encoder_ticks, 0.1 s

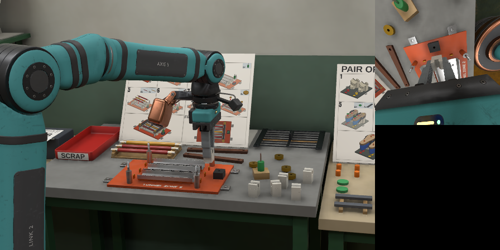R joints 6 3 100 -1 77 -113, 678 -68 81, 0 -1 -100, -96 -29 0, 25. Camera -598 -880 598, 79 54 -28, 55 -83 -4
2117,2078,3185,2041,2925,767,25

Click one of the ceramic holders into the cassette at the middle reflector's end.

2106,2077,3195,2048,2915,765,0
